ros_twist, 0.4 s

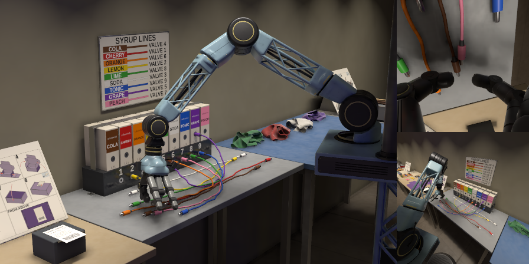R 735 337 50, 0 19 -98, -79 60 11, 29, tips 0 -27 157, 30 125 157, 0 25 160, -30 125 157. Base. Camera -78 2043 781, 34 -91 -24, -94 -35 0

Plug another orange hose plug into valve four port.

twist: {linear: {x: 0.020, y: -0.006, z: -0.059}, angular: {x: 0.04, y: -0.01, z: -0.63}}
gripper: {position: 0.029}
thumb: {thumb_x: 0.000, thumb_y: 0.000, thumb_z: 0.000}
index: {index_x: 0.000, index_y: 0.000, index_z: 0.000}
middle: {middle_x: 0.000, middle_y: 0.000, middle_z: 0.000}
ring: {ring_x: 0.000, ring_y: 0.000, ring_z: 0.000}
cmd_vel: {linear: {x: 0.000, y: 0.000}, angular: {z: 0.000}}
